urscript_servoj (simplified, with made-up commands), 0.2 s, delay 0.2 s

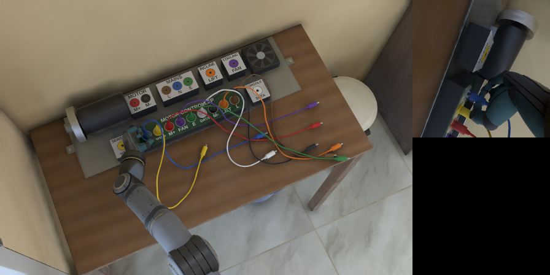R joints -9 59 6 71 68 -40 -127, 713 5 56, 37 -82 -44, 91 41 0, 2, tips 15 28 90, 16 48 91, 5 38 53. Torso joints 492. Base. Camera 153 65 1424, 32 -14 -94, -41 -91 -1
servoj([-0.1519, 1.0274, 0.1075, 1.2331, 1.1939, -0.7051, -2.2131])
rq_move(248)
set_thumb([0.015, 0.028, 0.090])
set_index([0.016, 0.048, 0.091])
set_middle([0.005, 0.038, 0.053])
set_torso([0.492])
set_base([0.000, 0.000, 0.0000])

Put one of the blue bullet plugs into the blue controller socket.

servoj([-0.1540, 1.0299, 0.0987, 1.2592, 1.1336, -0.7132, -2.1181])
rq_move(255)
set_thumb([0.020, 0.056, 0.070])
set_index([0.022, 0.023, 0.069])
set_middle([0.005, 0.038, 0.054])
